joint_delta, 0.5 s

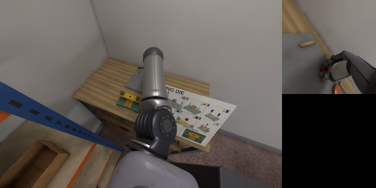R joints 125 65 -34 62 -47 -8 58, 267 -720 26, 0 0 -100, 15 -99 0, 15, tips 13 23 105, 20 50 106, 5 51 105, -9 34 56. Torso joints 838. Base. Head -67 55. Camera 78 -69 650, 22 -52 -82, -92 -39 0

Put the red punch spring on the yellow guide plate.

R540488465519504498495485t501511497i498493498m500498498r500500496 B500500500
